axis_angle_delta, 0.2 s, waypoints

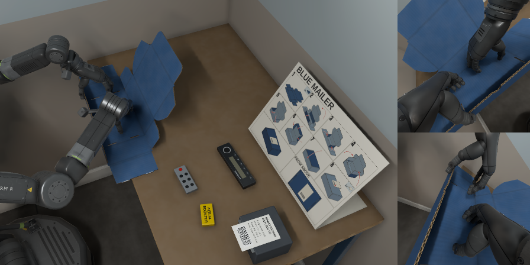R 557 -40 877, 4 -1 -100, 48 88 0, 65, tips 15 7 124, 21 88 125, 4 87 125, -12 89 122, -27 90 109. L 535 90 922, -15 1 -99, -92 37 14, 75, tips 15 -2 124, 21 -92 125, 4 -91 125, -13 -92 121, -27 -91 108. Base. Camera 243 -923 1941, 38 50 -78, 80 -60 0

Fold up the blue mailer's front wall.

right position: -0.4 -0.4 -1.6; rotation: -0.34 0.83 -0.45 0.5; gripper: 6.5; thumb: 0.0 0.1 0.1; index: 0.0 -0.1 0.0; middle: 0.0 0.1 0.0; ring: 0.0 0.0 0.0; little: 0.0 0.0 0.0
left position: -0.1 0.3 -0.4; rotation: -0.32 0.76 -0.57 3.5; gripper: 8.3; thumb: -0.1 0.6 0.0; index: 0.0 -0.3 0.0; middle: 0.0 -0.3 0.0; ring: 0.0 -0.3 0.0; little: 0.0 -0.4 -0.2
base: 0.0 0.0 0.0
